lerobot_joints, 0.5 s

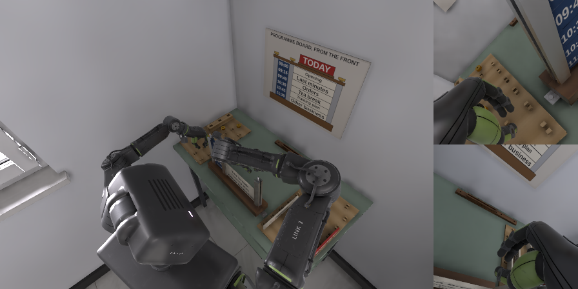R joints 106 3 -99 98 71 -102 123, 458 31 203, 5 -3 -100, 86 -51 6, 14, tips 15 33 124, 24 62 125, 6 62 125, -10 40 66, -21 39 59. L joints 45 61 -42 83 81 -59 -21, 542 380 67, 0 0 -100, -86 50 0, 16, tips 15 -31 124, 23 -62 126, 6 -62 126, -10 -40 66, -21 -39 59. Torso joints 351. Base. Camera -9 -232 939, 50 46 -73, 57 -81 -12
{"right_j1.pos": 105.8, "right_j2.pos": 2.6, "right_j3.pos": -99.5, "right_j4.pos": 98.5, "right_j5.pos": 71.4, "right_j6.pos": -102.4, "right_j7.pos": 123.3, "right_grip.pos": 14, "right_thumb_x.pos": 15.1, "right_thumb_y.pos": 33.1, "right_thumb_z.pos": 124.2, "right_index_x.pos": 23.5, "right_index_y.pos": 61.7, "right_index_z.pos": 125.0, "right_middle_x.pos": 6.5, "right_middle_y.pos": 61.9, "right_middle_z.pos": 125.0, "right_ring_x.pos": -9.9, "right_ring_y.pos": 40.4, "right_ring_z.pos": 66.0, "right_little_x.pos": -21.2, "right_little_y.pos": 39.4, "right_little_z.pos": 59.1, "left_j1.pos": 44.5, "left_j2.pos": 60.8, "left_j3.pos": -41.7, "left_j4.pos": 83.3, "left_j5.pos": 81.0, "left_j6.pos": -58.7, "left_j7.pos": -20.5, "left_grip.pos": 17, "left_thumb_x.pos": 14.8, "left_thumb_y.pos": -31.0, "left_thumb_z.pos": 124.2, "left_index_x.pos": 23.5, "left_index_y.pos": -62.3, "left_index_z.pos": 125.6, "left_middle_x.pos": 6.1, "left_middle_y.pos": -62.3, "left_middle_z.pos": 125.6, "left_ring_x.pos": -9.6, "left_ring_y.pos": -39.9, "left_ring_z.pos": 66.1, "left_little_x.pos": -21.5, "left_little_y.pos": -39.2, "left_little_z.pos": 59.5, "t1.pos": 350.8, "forward.pos": 0.0, "left.pos": 0.0, "turn_left.pos": 0.0}

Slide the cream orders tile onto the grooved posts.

{"right_j1.pos": 110.0, "right_j2.pos": 5.0, "right_j3.pos": -111.9, "right_j4.pos": 84.8, "right_j5.pos": 87.8, "right_j6.pos": -106.7, "right_j7.pos": 135.6, "right_grip.pos": 0, "right_thumb_x.pos": 16.2, "right_thumb_y.pos": 44.2, "right_thumb_z.pos": 120.9, "right_index_x.pos": 22.5, "right_index_y.pos": 57.0, "right_index_z.pos": 124.0, "right_middle_x.pos": 6.0, "right_middle_y.pos": 56.4, "right_middle_z.pos": 122.8, "right_ring_x.pos": -9.9, "right_ring_y.pos": 40.2, "right_ring_z.pos": 62.6, "right_little_x.pos": -20.3, "right_little_y.pos": 39.4, "right_little_z.pos": 55.7, "left_j1.pos": 44.6, "left_j2.pos": 60.8, "left_j3.pos": -41.7, "left_j4.pos": 83.2, "left_j5.pos": 81.0, "left_j6.pos": -58.7, "left_j7.pos": -20.5, "left_grip.pos": 18, "left_thumb_x.pos": 14.7, "left_thumb_y.pos": -30.9, "left_thumb_z.pos": 124.2, "left_index_x.pos": 23.5, "left_index_y.pos": -62.2, "left_index_z.pos": 125.7, "left_middle_x.pos": 6.1, "left_middle_y.pos": -62.9, "left_middle_z.pos": 125.7, "left_ring_x.pos": -9.7, "left_ring_y.pos": -39.9, "left_ring_z.pos": 66.2, "left_little_x.pos": -21.0, "left_little_y.pos": -39.3, "left_little_z.pos": 58.7, "t1.pos": 350.9, "forward.pos": 0.0, "left.pos": -0.1, "turn_left.pos": 0.0}
